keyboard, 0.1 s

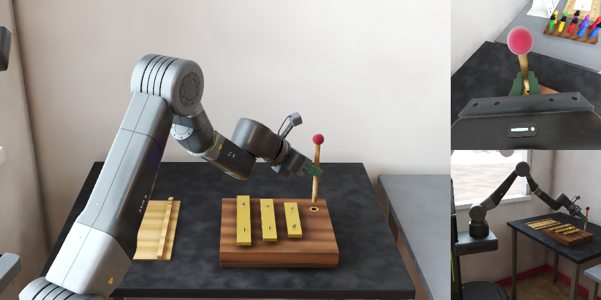R 217 688 1371, 74 57 36, 44 0 -90, 11. Camera 1644, 0 42 91, 100 1 0

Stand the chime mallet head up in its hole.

> f3 x10
